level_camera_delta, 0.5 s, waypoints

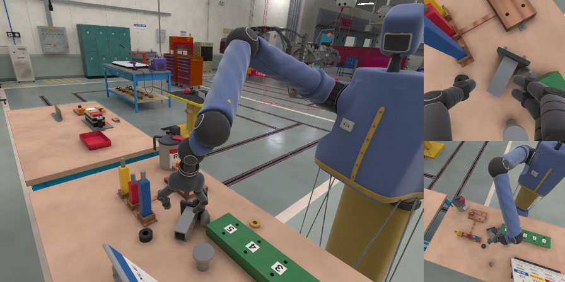R -77 523 670, -14 94 32, 98 9 15, 72, tips 0 -48 176, 15 46 178, -15 47 178. Base. Camera 657, 2 39 92, 100 -5 0

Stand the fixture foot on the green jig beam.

R501527509493549490499t500500500i500500500m500500500 B500500500
